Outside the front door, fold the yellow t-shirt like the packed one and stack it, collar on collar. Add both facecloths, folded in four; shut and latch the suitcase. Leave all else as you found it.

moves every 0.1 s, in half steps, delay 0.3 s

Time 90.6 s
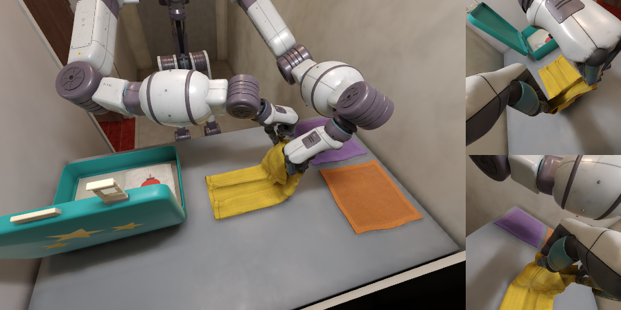C550 R542626376514599504596485525000t522546654i526564655m509556579e401586382 L551628344514599504596485526000t521453654i525434655m509444579e564600449

R443508484504498494500e439508510 L441506484502500494500
R443514486502498494500e441508512 L443514486502500494500
R445520486502500494500e443514516 L445522486500500494500
R449526486502500494500e449518518 L449526486500500494500
R451528486502500494500e453518519 L451528488502500494500
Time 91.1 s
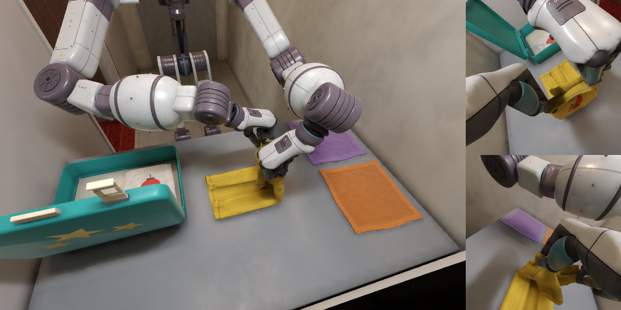C550 R526626371520598506594479525000t522546654i526564655m509556579e384589384 L535628340520598507594479525000t521453654i525435655m509444579e557600443

R455526487502500494500e456514519 L455526487
R459528489502500496500 L459526487500502496500
R463530491502500498500 L461528489500502496500
R467530492502500498500 L465530491500500496500e490498493
R467530492500500496500 L469532492e502492494
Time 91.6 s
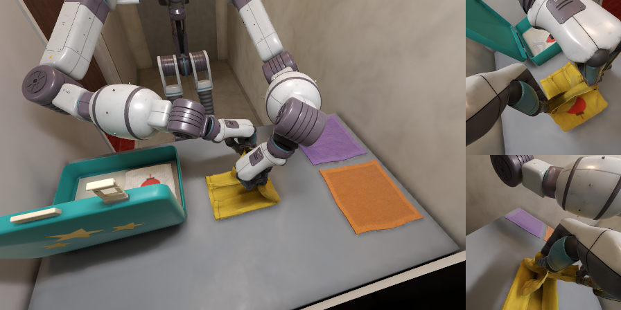C550 R513633368526596508593473524000t522546654i526564655m509556579e370593389 L522635336525597508593474525000t521453654i525435655m509444579e549601439

R471530492500500496500 L473530492500500498500e500494494
R472532494 L472530494500500498500e499494492
R475528492502500498500 L476528494500500498500e503490492
R478524492 L482524495500500498500e498492494
R488518497 L488516497
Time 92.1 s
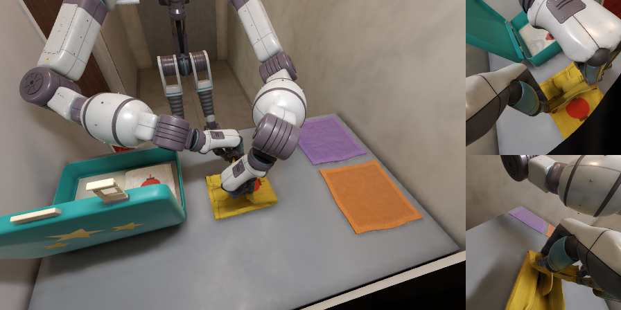C550 R504641366529595509592470524000t522546654i526564655m509556579e363596393 L513643334528596509592470524000t521453654i525435655m509444579e546601437

L494506500
hold
hold
hold
hold
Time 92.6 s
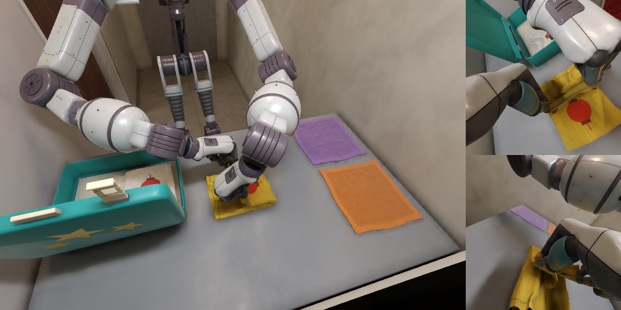C550 R501645365529595510592469524000t522546654i526564655m509556579e360598396 L509647333529595509592469524000t521453654i525435655m509444579e545600436

hold
R500500502500500498500
hold
R500500500
hold
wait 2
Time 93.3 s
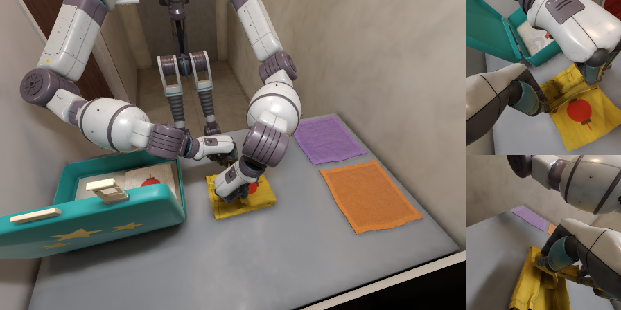C550 R501645365530595510592469524000t522546654i526564655m509556579e360599396 L509647333529595509592469524000t521453654i525435655m509444579e545600436

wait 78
R494506500 L494506498500500498500
R486514497 L486512497
R480520495500500498500 L480518495502500498500
R478522494500500496500 L478522492502500496500
R477526492 L477524492
R475528492500500498500 L474526494500500498500
